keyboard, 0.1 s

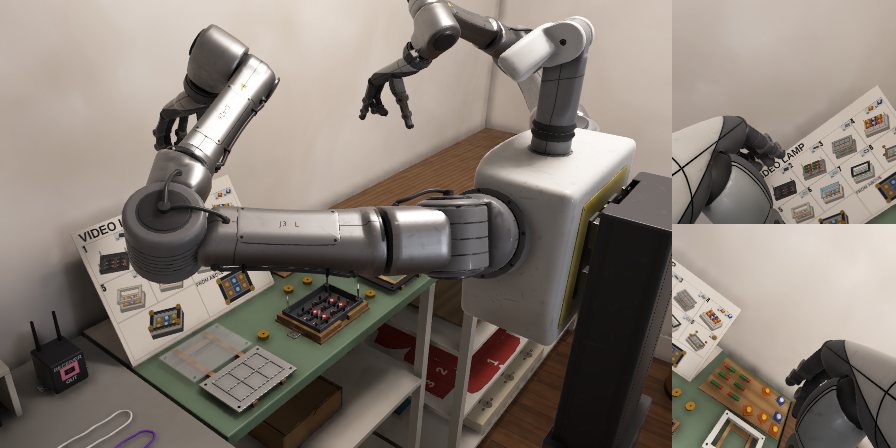R 114 394 1317, 0 100 0, -78 0 63, 83, tips 9 -10 133, 19 111 135, 6 67 118, -13 70 124. L -262 394 1058, 0 100 0, 78 0 -63, 104, tips 9 10 133, 25 -112 135, 6 -113 135, -11 -113 131. Base. Camera 830, 0 45 89, 100 -1 0

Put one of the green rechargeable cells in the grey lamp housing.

R> x11 ring 1 -1 -9
